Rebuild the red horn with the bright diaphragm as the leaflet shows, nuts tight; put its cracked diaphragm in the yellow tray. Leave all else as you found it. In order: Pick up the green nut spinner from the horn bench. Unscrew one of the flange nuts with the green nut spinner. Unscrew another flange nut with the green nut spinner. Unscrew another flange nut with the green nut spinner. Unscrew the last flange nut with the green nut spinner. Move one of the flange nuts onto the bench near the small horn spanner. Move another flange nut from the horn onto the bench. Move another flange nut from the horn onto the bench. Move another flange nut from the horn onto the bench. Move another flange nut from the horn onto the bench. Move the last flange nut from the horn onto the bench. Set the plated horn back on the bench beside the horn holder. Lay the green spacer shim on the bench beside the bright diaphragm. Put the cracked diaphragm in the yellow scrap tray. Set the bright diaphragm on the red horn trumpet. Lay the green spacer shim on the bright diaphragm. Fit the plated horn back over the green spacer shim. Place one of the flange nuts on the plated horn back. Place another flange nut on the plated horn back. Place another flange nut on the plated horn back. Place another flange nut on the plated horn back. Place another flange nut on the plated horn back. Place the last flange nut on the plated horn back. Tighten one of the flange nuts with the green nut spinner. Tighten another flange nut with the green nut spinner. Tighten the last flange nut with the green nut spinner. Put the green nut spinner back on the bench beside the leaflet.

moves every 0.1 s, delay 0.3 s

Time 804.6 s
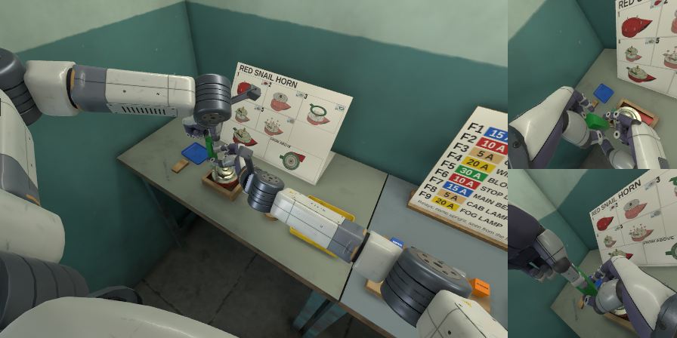C548 R472617373411531534536500593011t515528624i515563626m506545562r489543555l478542550e568600280 L470606374501600501561500421024t516480624i515426625m506456574r490460566l479461559e405542329 E524548

L500499499499445501500e540476511
R500500500 L500499499499455501500e528484506
L500499500500475500500
L499500500500492500500
L499500500
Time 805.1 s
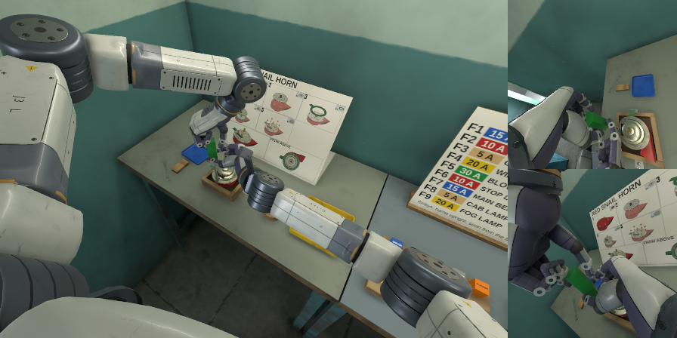C548 R472617373411531534536500593011t515528624i515563626m506545562r489543555l478542550e568600280 L470606373500600500600500506024t516480624i515426625m506456574r490460566l479461559e425535338 E524548

hold
hold
Rt501512497i501489497 Lt500497500i500504500
Rt501505499i501495499 Lt500495500i500505500
Rt500499500i500501500 Li500505500
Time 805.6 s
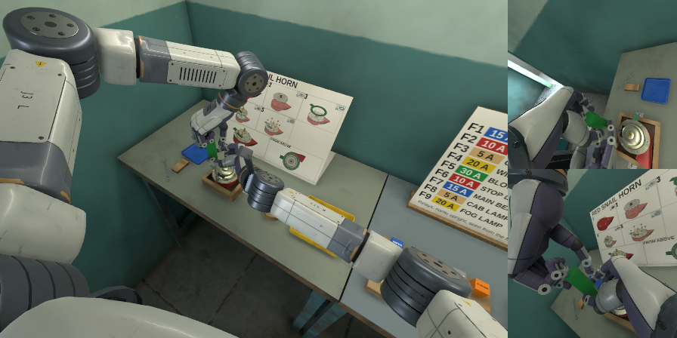C548 R472617373411531534536500593011t515528624i515563626m506545562r489543555l478542550e568600280 L470606373500600500598500520024t516480624i515426625m506456574r490460566l479461559e429534339 E524548

Rt500497500i500503500 Lt499496500i499505500
Rt500495500i500504500 Lt499496500i499505500
Rt500492500i500509500m500499504r500498504l500499503 Lt499496500i500505500
Rt500496500i500507500m500499506 Lt500496500i501506500
Rm500500507r500498507l501498506 Lt500498499i500503499
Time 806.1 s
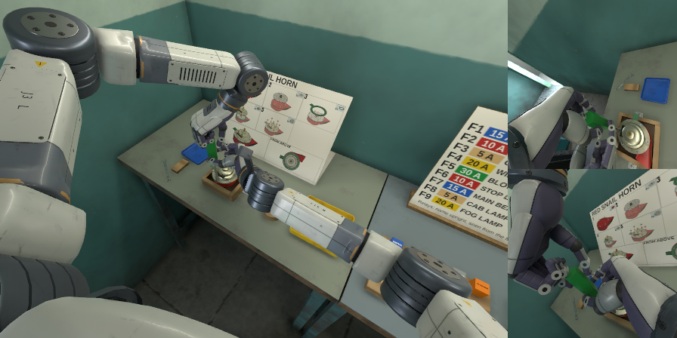C548 R472617373411531534536500593015t515525624i515566626m506545562r489543555l478542550e568600280 L470606373500600500598500519015t515475624i515433626m506456574r490460566l479461559e429534339 E524548

Ri500500499m500500506r500500504l501499503 Lt501494498i501507497m500500498r500500499l500500499
Rm500500505r500500504 Lt502488497i502511496m500500497r500500497l500500497
Rm500500504l500500502 Lt501487497i502512497m500500497
Rr500500502 Lm500500497r500500497l501500497
Rr500500502 Lm500500497r500500497l501499498
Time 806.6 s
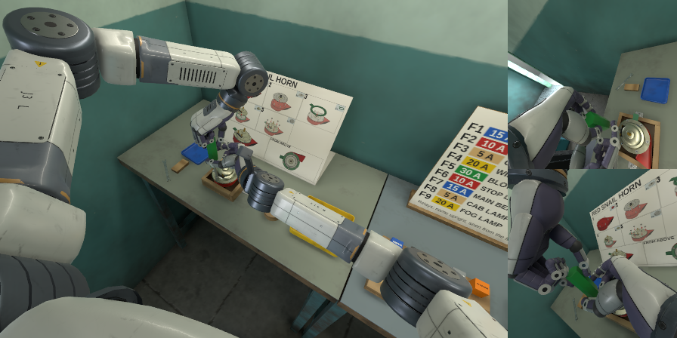C548 R472617373411531534536500593023t515520624i515573625m506544571r490541562l478540556e568600280 L470606373500600500598500519012t515473624i515436625m506456573r490460565l479461559e429534339 E524548

Rl501500502 Lm500500497l501499498
Rr500499501 L500500500500501500500t501488497m500500497r500500497l500500498
L500500500500508500500
L500500500500518500500m500500497r500499497l500500498
L500500500500532500500
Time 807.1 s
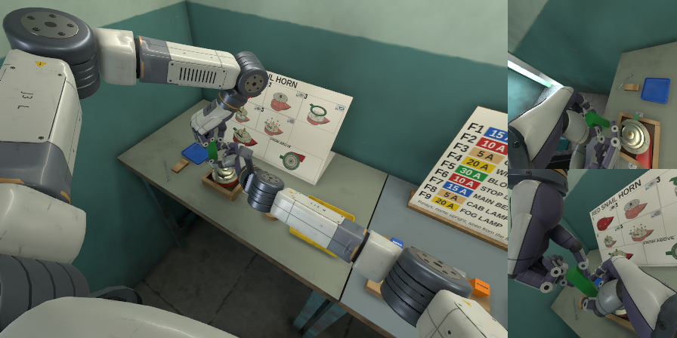C548 R472617373411531534536500593023t515520624i515573625m506544574r490541565l478539559e568600280 L470606373500600500598500519011t515472624i515436625m507456568r490460561l479460555e429534339 E524548

L501500501500545500500m500500497l500499498e480491492
L501500500500553499500r499499499
L501500500500555500500e466494485
L500500499500555500500m500499499r499499499l500499499
L501500500500555500500e452511477
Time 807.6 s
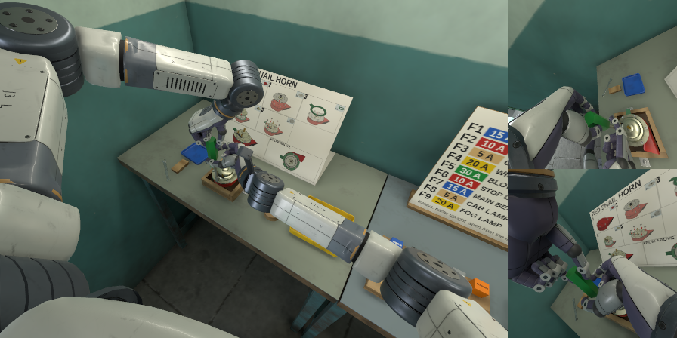C548 R472617373411531534536500593023t515520624i515573625m506544574r490540566l479539559e568600280 L471607374500600500595500468011t515472624i515436625m507456564r491459557l479459552e424532337 E524548

L501500500500555500500
L500500500500555500500r500499499
L500500499500554500500e454522467
L500500499500553499500
L499500500500548499500
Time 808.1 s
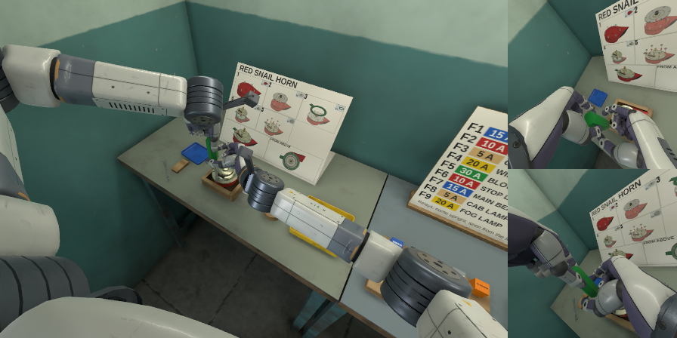C548 R472617373411531534536500593023t515520624i515573625m506544574r490540566l479539559e568600280 L471606373499600500526500403012t515472624i515436625m507455563r490458556l478458551e403534327 E524548

L499500500499543499500
L500500500499540499500
L500500500500538499500
L500500501500538500500
R500500499 L499500500500537500500
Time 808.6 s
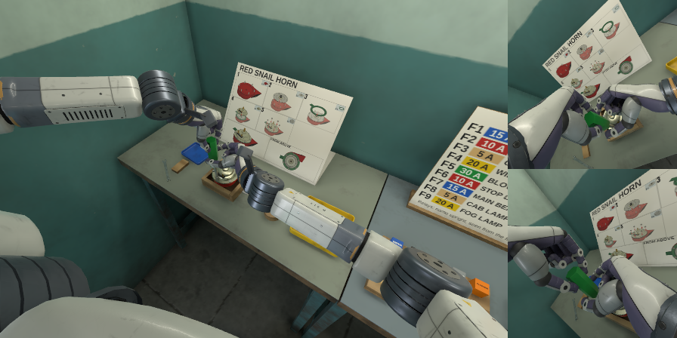C547 R472617373411531534536500593023t515520624i515573625m506544574r490540566l479539559e568600280 L471606373499600500443499418012t515472624i515436625m507455563r490457556l478458551e387542314 E524548

L500500500500538500500
L500500499500540500500
L500500500500543500500
L499500500500549500500e525498524
L500500500500553500500
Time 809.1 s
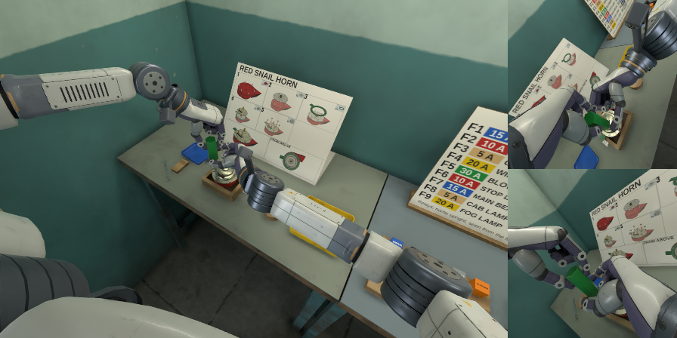C547 R472617372411531534536500593023t515520624i515573625m506544574r490540566l479539559e568600280 L471606373499600500404499471012t515472624i515436625m507455563r490457556l478458551e387543314 E524548

L500500500500555500500
L500500499499556500500e543501531
L499500499499555500500
L499500500500555501500e545496524
L499500501500556501500
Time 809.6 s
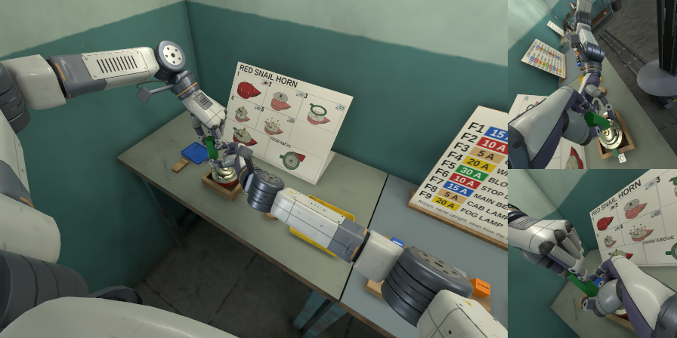C548 R472616372411531534536500593023t515520624i515573625m506544574r490540566l479539559e568600280 L471606373500600501417500556012t515472624i515436625m507455563r490457556l478458551e400543326 E524548

L499500501500555501500
L499500501500555501500e533497512
L499500501501549501500
L499500500501529501500
L499500500
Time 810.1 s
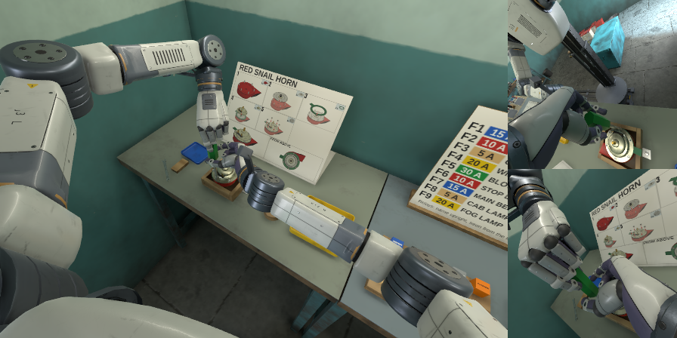C548 R472616372411531534536500593023t515520624i515573625m506544574r490540566l479539559e568600280 L470606373501600499501501600012t515472624i515436625m507455563r490457556l478458551e421543338 E524548

L499500501500502501500
hold
Rt500502500i500499500 L500500500t501489497i501511497
Rt500505500i500497500 Lt501495499i501505499
Lt500501500i500499500
